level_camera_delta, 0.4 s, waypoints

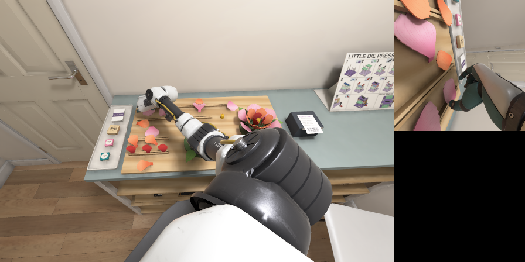R -270 641 634, -24 77 60, -93 -2 -36, 42, tips 15 8 125, 15 85 126, 7 44 74, -10 40 66, -21 39 59. Base. Head -53 53. Camera 691, 0 80 60, 100 0 0

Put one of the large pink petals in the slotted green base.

R500517500500500500499t500500500i500500500m500500499r500500500l500500500 B500500500
